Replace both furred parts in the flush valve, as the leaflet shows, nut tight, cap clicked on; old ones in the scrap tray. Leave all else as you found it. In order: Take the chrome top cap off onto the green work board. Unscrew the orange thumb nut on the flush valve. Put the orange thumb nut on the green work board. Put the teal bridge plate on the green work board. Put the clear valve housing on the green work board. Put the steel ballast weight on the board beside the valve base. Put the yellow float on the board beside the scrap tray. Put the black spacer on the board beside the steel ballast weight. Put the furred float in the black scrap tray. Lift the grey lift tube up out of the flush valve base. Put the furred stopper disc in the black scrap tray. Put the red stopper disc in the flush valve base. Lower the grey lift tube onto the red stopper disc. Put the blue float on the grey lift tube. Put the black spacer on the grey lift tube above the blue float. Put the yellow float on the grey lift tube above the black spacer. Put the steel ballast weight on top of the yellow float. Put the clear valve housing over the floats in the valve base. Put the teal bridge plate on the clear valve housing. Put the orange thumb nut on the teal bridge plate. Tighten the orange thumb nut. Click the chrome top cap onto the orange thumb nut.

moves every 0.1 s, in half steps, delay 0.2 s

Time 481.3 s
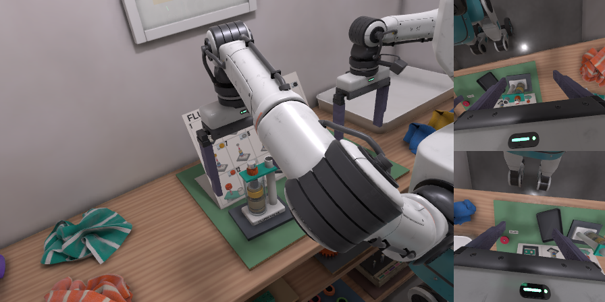C533 R572622437500600500411500455128e644566456 L497601376500600500411500455128e520553308

hold
R500496500 L500496500
R500486500e500486500 L500488500e500488500
R500474500e500472500 L500476500e500472500
R500464500e500462500 L500464500e500462500
R500456500e500458500 L500454500e501458502
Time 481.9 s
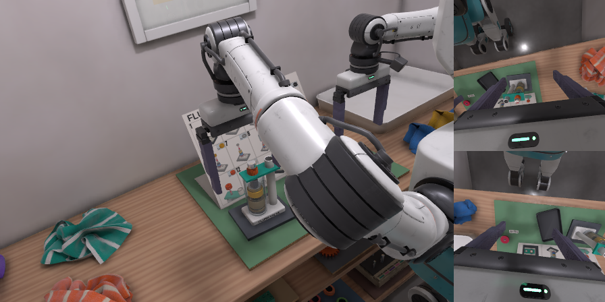C533 R572619437500600500411500455128e644563456 L497598376500600500411500455128e521550308

R500448500e499456498 L500446500e501456504
R500452500e499458498 L500452500e501458502
R500460500e500460500 L500460500e500460500
R500462500e500460500 L500462500e500460500
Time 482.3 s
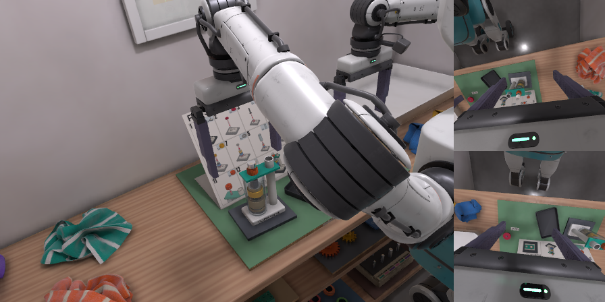C533 R572608437500600500411500454128e644554455 L497587376500600500411500455128e521541308

R500462500e500460500 L500462500e500460500
R500462500e500460500 L500462500e500460500
R500460500e500460500 L500460500e500460500
R500460500e500460500 L500460500e500460500
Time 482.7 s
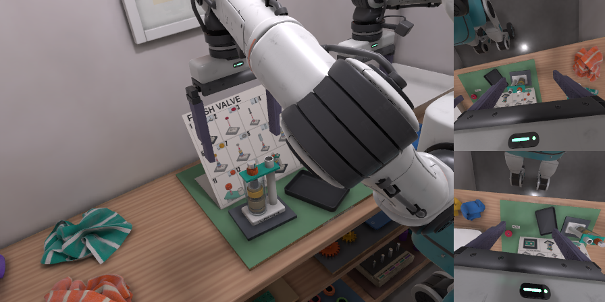C533 R572600437500600500411500455128e644545455 L497578376500600500411500455128e521532308

R500462500e501462502 L500462500e499460498
R500458500e500460500 L500458500e500458500
R500460500e500460500 L500460500e500460500
R500460500e500460500 L500460500e500460500
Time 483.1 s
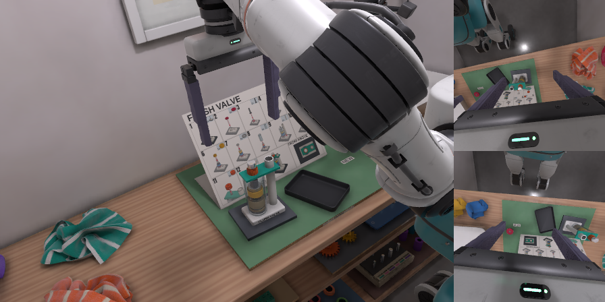C533 R572591437500600500411500455128e644536455 L497569376500600500411500455128e521523308

R500464500e500460500 L500464500e499460498
R500470500e501462502 L500470500e497462497
R500482500e501476504 L500482500e497476497
L500494500
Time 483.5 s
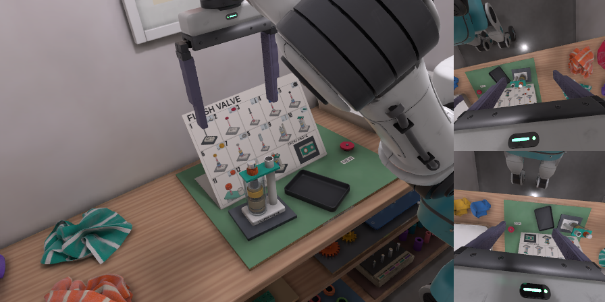C533 R572583437500600500411500455128e644527455 L497562376500600500411500455128e521515308

hold
hold
hold
hold
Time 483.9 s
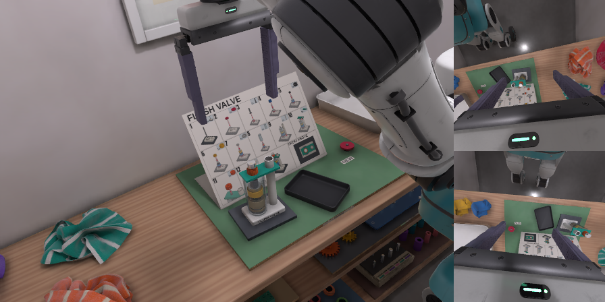C533 R572582437500600500411500455128e644527456 L497561376500600500411500455128e520514307

R500500500 B500500498
B499500492
B496500483
B494500472
B492500461
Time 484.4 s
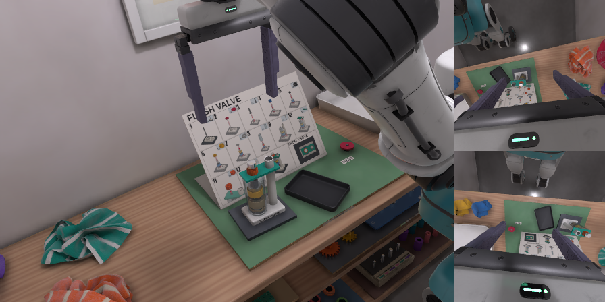C533 R574582438500600500410500456128e647527454 L497561378500600500410500456128e519514309

L501500502 B491500452
R502500501 B489501444
B488501437
L502498499 B487501431
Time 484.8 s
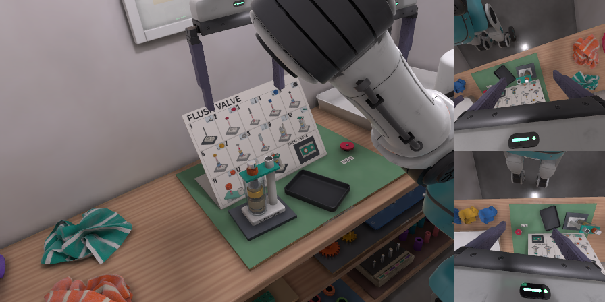C533 R586582440500600500405500468128e662527446 L502561390500600500405500468128e515513321

B486501427
L501500502 B485501424
B485501422
B485501421
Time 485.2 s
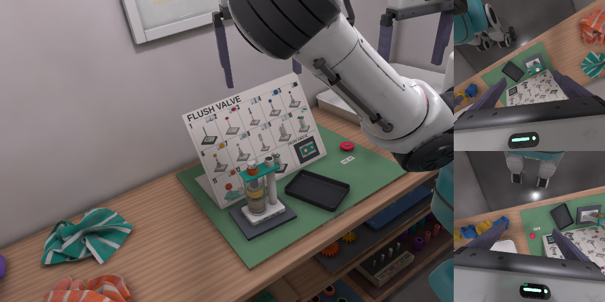C533 R606582440500600500401500489128e683527430 L514561409500600500401500489128e512513340

B485501422
B486501425
B486501429
B487501434
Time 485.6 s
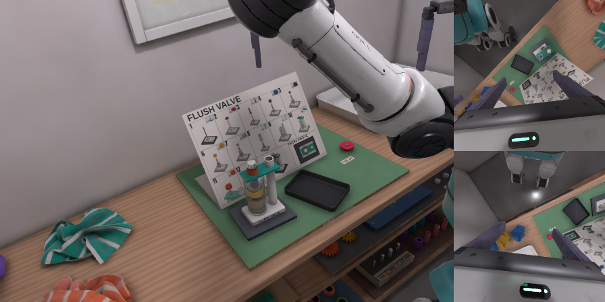C533 R631582434500600500401500515128e700527407 L534561429500600500401500516128e513513360

B489501441
B490501449
B492500457
L498500499 B494500467
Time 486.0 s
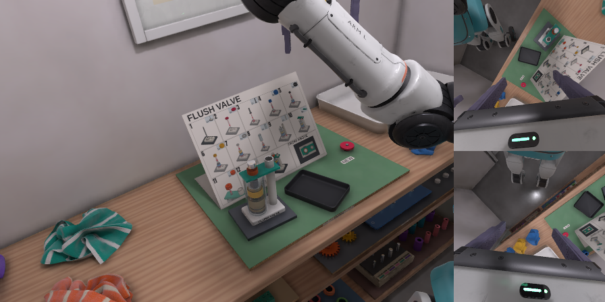C533 R645582427500600500405500532128e710527387 L549561438500600500405500532128e517513375

B496500477
R498500501 B497500487
R496500501 L498500499 B495500496
B485500500
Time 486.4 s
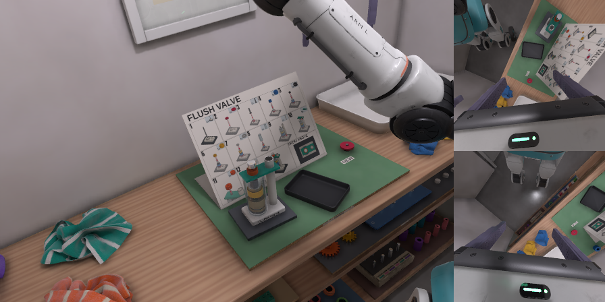C533 R653582422500600500408500540128e713527378 L558561442500600500409500541128e519513381

L498500499 B470500501
B459500500
R498496494 B458500499
B466500499
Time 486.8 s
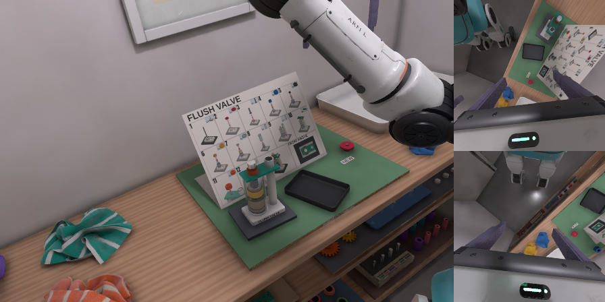C533 R649583415500600500409500540128e708527368 L554561435500600500409500541128e515514371

B482500500
B497500503
B504500508
B504500515
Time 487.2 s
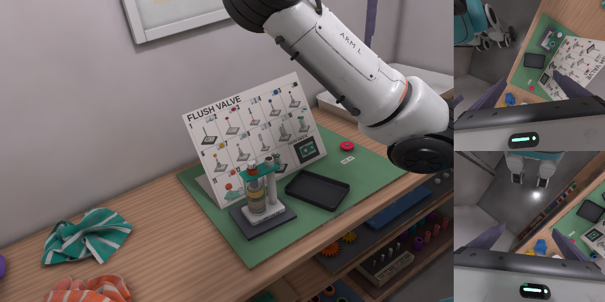C533 R644582403500600501408500540128e704526359 L549561423500600500409500541128e511514361

B503500523
R497498497 B503500530
B504500537
L500500500 B505500544
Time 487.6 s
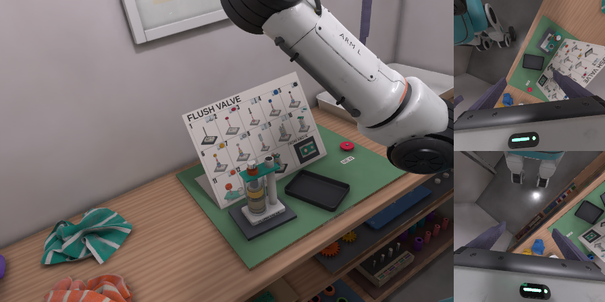C533 R640582406500600500407500535128e701527367 L544561421500600500407500536128e509514356

R498500501 B506500550
L498500499 B507501556
B508501561
B508500565
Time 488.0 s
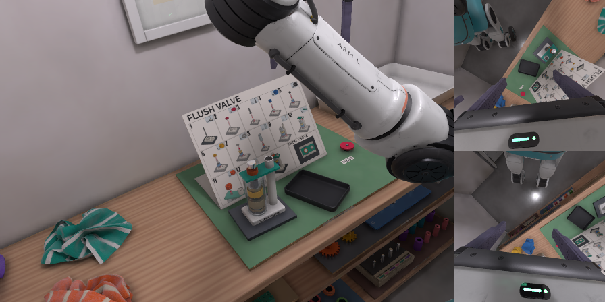C533 R625582412500600500402500520128e693526382 L528561410500600500402500520128e504514342

B508500570
B509501574
L499500498 B510501577
B510501579
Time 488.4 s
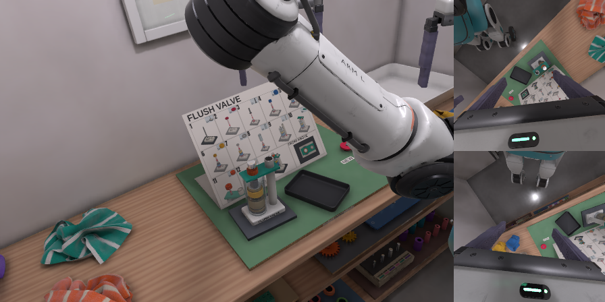C533 R609582415500600500400500502128e679526401 L514561396500600500400500502128e502514322

B510501581
B510501582
B510501583
B510500583
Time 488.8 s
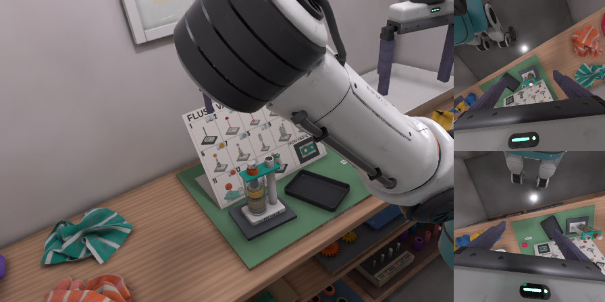C533 R586582415500600500403500477128e657526418 L498561374500600500403500477128e505514299

B510500582
R500500500 B510501580
B510501578
B509501575
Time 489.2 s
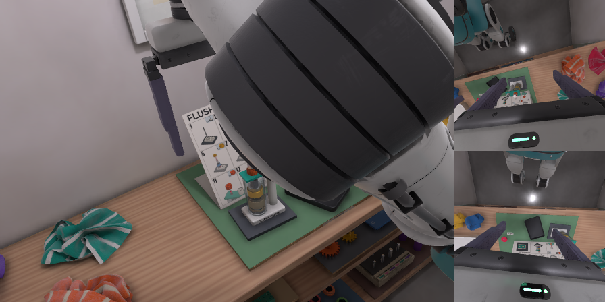C533 R563582409500600500412500453128e631526430 L489561347500600500411500454128e514514276

B508501572
B508501568
B508500563
B507500558
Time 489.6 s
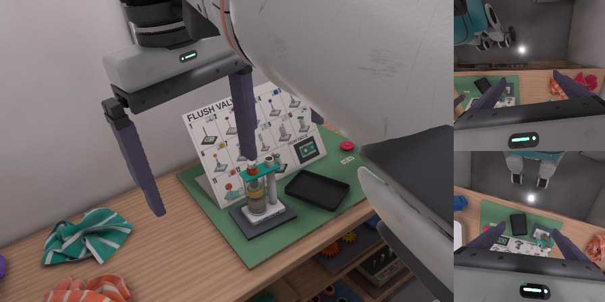C533 R544582399500600500424500435128e606527435 L486561322500600500424500435128e526514259

B507500552
B506500546
B505500540
R501500502 L501500502 B504500534
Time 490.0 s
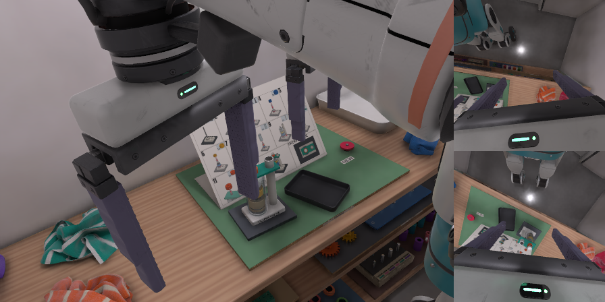C533 R532582389500600500437500423128e588526435 L488561303500600500436500423128e538514248

B503500527
B502500519
L498500501 B502500511
R502500501 L499500502 B501500505
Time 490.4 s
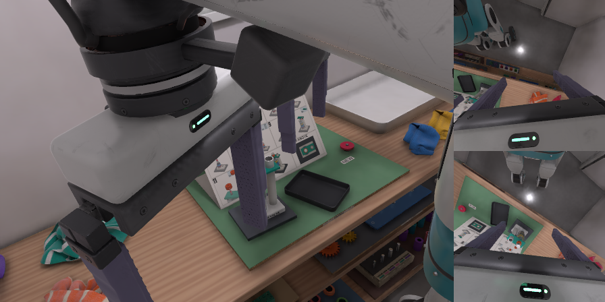C533 R526582382500600500444500417128e579527434 L490561292500600500444500417128e545514244

hold
hold
hold
hold
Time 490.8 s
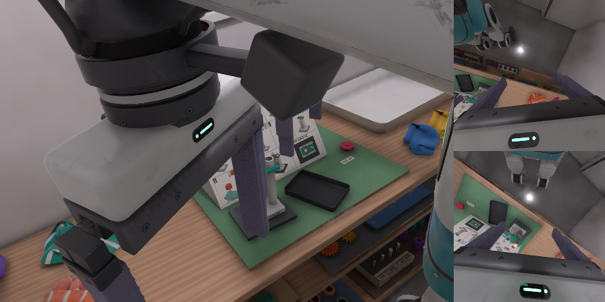C533 R525582382500600500446500416128e578527434 L490561291500600500445500416128e545514243

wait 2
L496504499502502501500
L485508498504506505500
L474514497507508509500e501512487
L466520499510512512500e502516483
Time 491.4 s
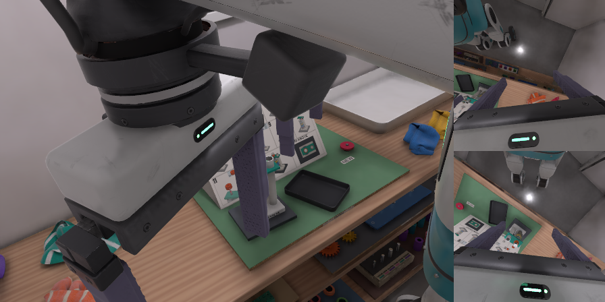C533 R525582382500600500446500416128e578527434 L490561291499600501444500417128e544515242

L458524499512516515500e497524476
L448530500514522519500e496532472
L440536502513526523500e493540469
L433538506514530527500e491546467
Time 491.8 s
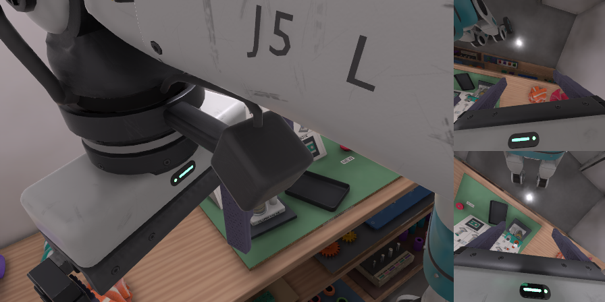C533 R525582382500600500446500416128e578526434 L481566291490599509436501423128e544520238

L427538514513534534500e490550465
L424538525513540538500e487556466
L423536538512544542500e481562470
L423532552511548549500e478568473
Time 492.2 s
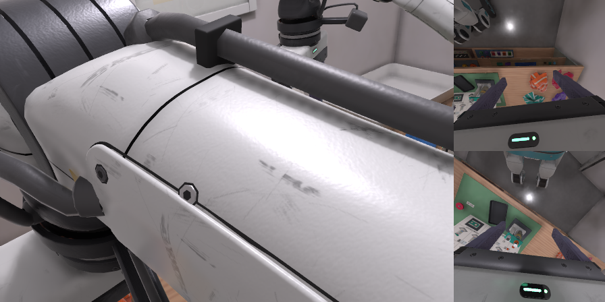C533 R525582382500600500446500416128e578526434 L466575293473593524420492441128e541531230

L428524570509554556500e473570478
L438514590509558562500e469574484
L450500613508560568500e462578490
L468482631506560575500e454576500
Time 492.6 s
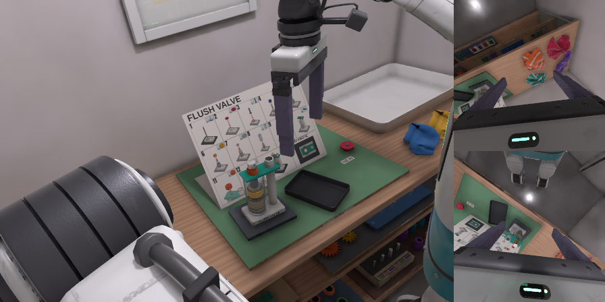C533 R525582382500600500446500416128e578527434 L450581306454576546411462474128e535546226

L487462641508558581500e455566508
L502446634511552584500e458556514
L504434611512538582500
L498430575514524575500
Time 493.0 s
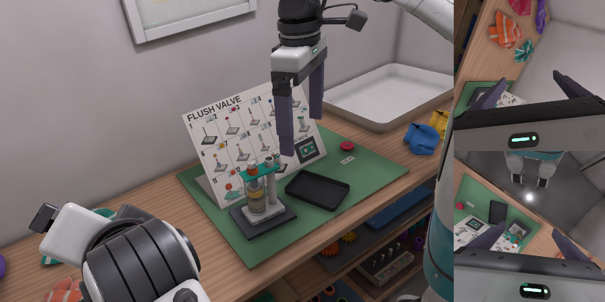C533 R525582382500600500446500416128e578527434 L445576335446543573442419505128e525562227

L489438536516514566500
L488448510516510558500
L499462498512512553500
L516480500506518552500
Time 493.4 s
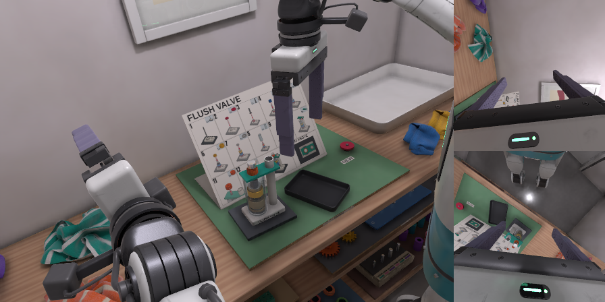C533 R525582382500600500446500416128e578527434 L444562349447505584493400501128e521565229

L534504509497524557500
L545528521489526559500
L550548530484524562500
L554562539481524565500
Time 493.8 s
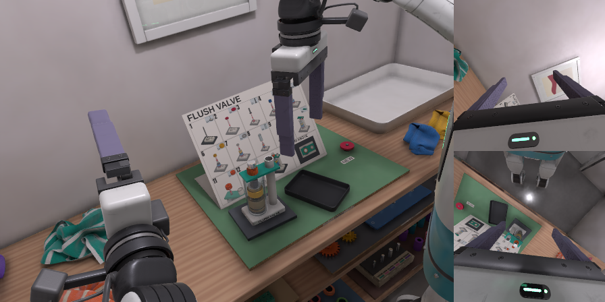C533 R525582382500600500446500416128e578527434 L450561350466483592540408498128e520566230

L560574544481524565500e470540521
Re502496501 L565582546480526562500e470530525
L570584545481530559500e466522528
L571584539482532557500e469520529
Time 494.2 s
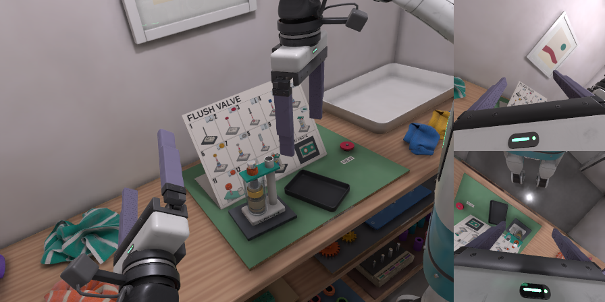C533 R525582382500600500446500416128e578526434 L461575358489484598574433498128e514574234

L567588531481530551500e474516526
L564586522484530546500e476512525
L560578515484530542500e478510525
L551572511487528537500e478504525
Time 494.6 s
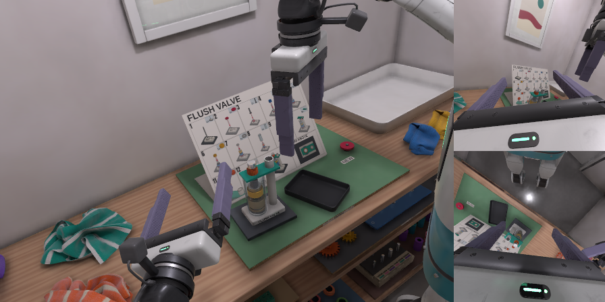C533 R525582382500600500446500416128e578526434 L476593366516498599594468485128e508578241

L543564505488526532500
L535556501490522525500
L531546498491518519500
L522534496494514514500
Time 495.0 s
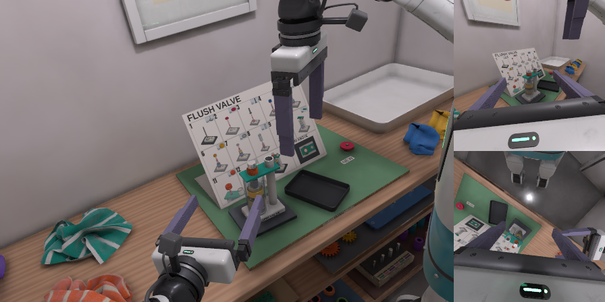C533 R525582382500600500446500416128e578526434 L487608368534513593594492467128e504579245

L512520499496508509500e492492508
L506510498497504505500e497492503
hold
L500502500
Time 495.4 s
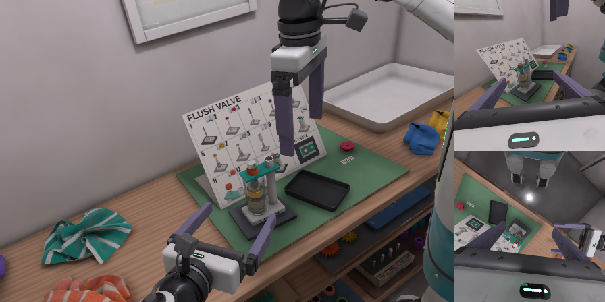C533 R525582382500600500446500416128e578526434 L491615367540520589591500459128e503579247

hold
hold
R499500502500506500460 L500502515500500500460
R495500505500514500460 L501506535500500500460
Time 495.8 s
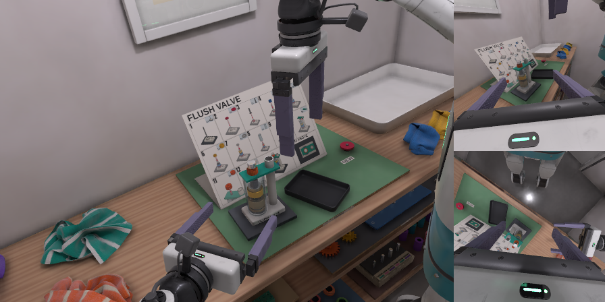C533 R525582382500600500446500416128e578526434 L491615367541521589591500458128e503579247

R489504513500522500460 L501520562500500500460
R484508519500530500500 L498534582
R484512519500536500500 L498546592500500500464
R484512517500536500460 L500554589
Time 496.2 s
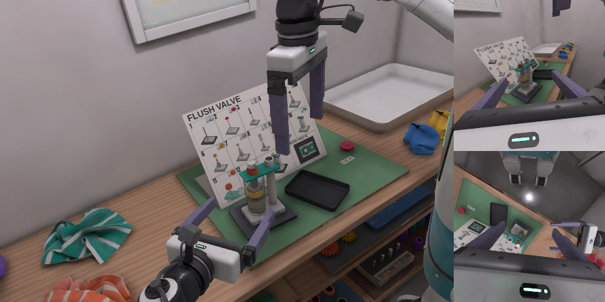C533 R524583384500600500435500424122e578526434 L491618377541521589591500458100e497583256

R484512517500536500460 L501562579500498500500e479538574
R484512519500536500460 L500568566e488538568
R484512519500536500460 L500558544
R484512517500536500460 L499542519
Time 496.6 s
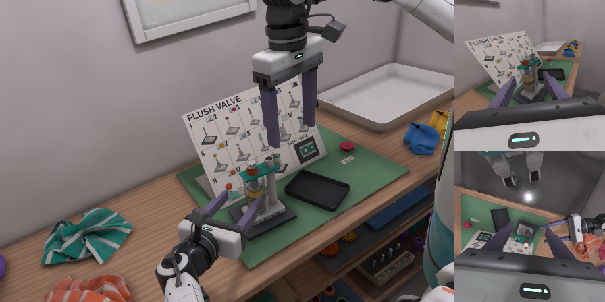C533 R520586388500600500415500447079e578527434 L491633397541520589591500458075e492592273

R486512516500536500478 L499522504
R486512516501536502500
R484512519501536502500
R484512519500536500500
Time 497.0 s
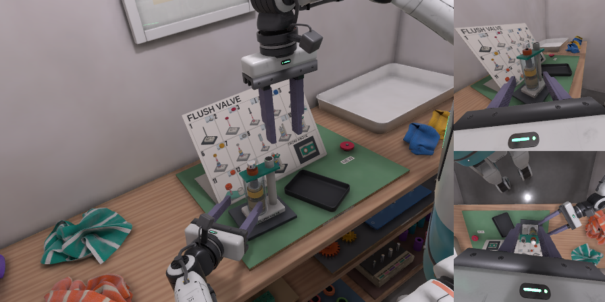C533 R517588391500600500405500470048e578527435 L491638399541520589591500458075e493596277

R484514517500536500500
R486516516500536500500
R486514516500536500500e499498496
R486514518500538500500
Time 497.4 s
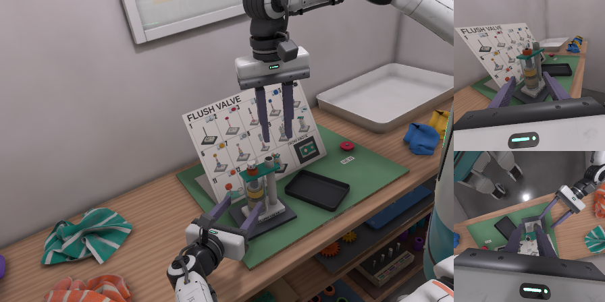C533 R513591395500600500400500497036e577528435 L491638399541521589591500458075e493596276

R484514517500538500500
R486514516500536500500
R486514516500536500500
R486514516500536500500
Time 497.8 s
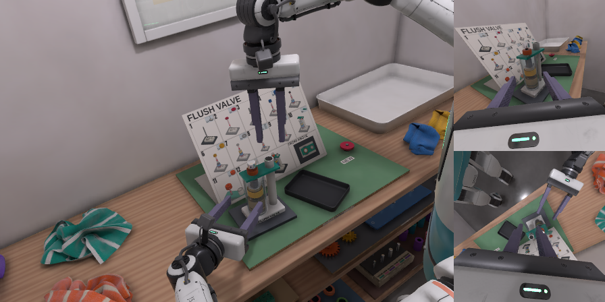C533 R510594399501600500403501526036e576528434 L491638399541521589591500458075e493596276

R486516516500536500500
R486516516501536502500
R486516516502536501500
R486516516500536500500
